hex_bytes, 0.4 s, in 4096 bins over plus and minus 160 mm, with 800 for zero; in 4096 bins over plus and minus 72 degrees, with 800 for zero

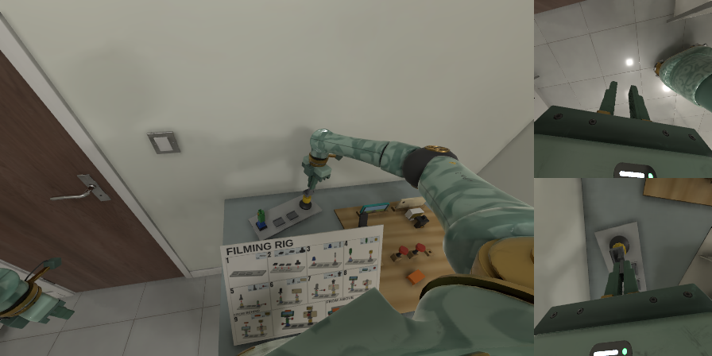R 185 515 530, -1 100 0, 48 1 -88, 5. L -584 628 123, 0 100 1, 96 0 -27, 22. Base. Camera 1527, 0 67 75, 100 0 0

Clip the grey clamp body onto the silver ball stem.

8017FB82F800800800FFF800800800800800800CD6800800800
